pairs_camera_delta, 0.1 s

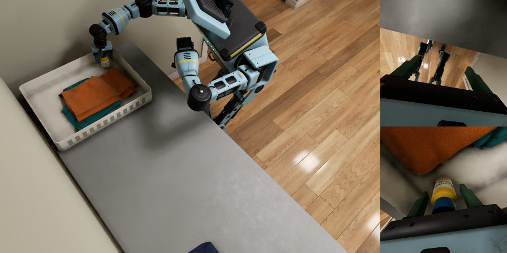R -510 -397 1758, -7 53 84, -94 26 -24, 74. L -29 -301 1618, 0 48 88, -65 -67 37, 110. Base. Camera 1367, 6 -53 -84

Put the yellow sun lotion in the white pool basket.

R: position x=+1 y=-9 z=-14 | L: position x=+0 y=+0 z=+0 | base forward=+0 left=+0 turn_left=+0.0
